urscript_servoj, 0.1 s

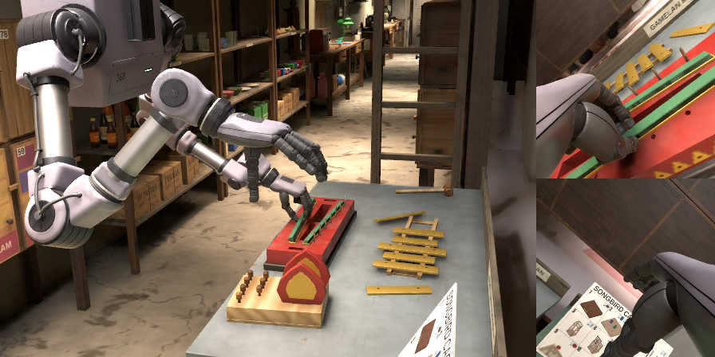R joints 11 27 132 23 -80 11, 521 -326 439, 36 1 -93, 92 14 35, 96, tips 15 -12 123, 26 105 124, 5 106 125, -16 106 122, -40 102 103. L joints -32 31 92 -3 -9 33, 334 464 82, 26 6 -96, -96 -4 -26, 9, tips 15 -34 124, 21 -58 125, 5 -58 126, -12 -43 55, -28 -40 51. Torso joints 638. Base. Camera 782 -1228 728, -29 91 -29, 95 30 -3
servoj([0.1888, 0.4767, 2.2981, 0.4089, -1.4017, 0.1941]) # right
rq_move(0) # right
set_thumb([0.015, -0.012, 0.123]) # right
set_index([0.026, 0.105, 0.124]) # right
set_middle([0.005, 0.106, 0.125]) # right
set_ring([-0.016, 0.106, 0.122]) # right
set_little([-0.040, 0.102, 0.103]) # right
servoj([-0.5545, 0.5419, 1.5974, -0.0449, -0.1542, 0.5727]) # left
rq_move(231) # left
set_thumb([0.015, -0.034, 0.124]) # left
set_index([0.021, -0.058, 0.125]) # left
set_middle([0.005, -0.058, 0.126]) # left
set_ring([-0.012, -0.043, 0.055]) # left
set_little([-0.028, -0.040, 0.051]) # left
set_torso([0.638])
set_base([0.000, 0.000, 0.0000])

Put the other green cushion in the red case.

servoj([0.1890, 0.4758, 2.2981, 0.4083, -1.4022, 0.1934]) # right
servoj([-0.5218, 0.5683, 1.6826, 0.2250, -0.3773, 0.3340]) # left
rq_move(255) # left
set_thumb([0.017, -0.051, 0.118]) # left
set_index([0.020, -0.050, 0.122]) # left
set_middle([0.005, -0.050, 0.122]) # left
set_ring([-0.012, -0.042, 0.056]) # left
set_little([-0.027, -0.040, 0.051]) # left
set_base([0.000, 0.000, 0.0002])
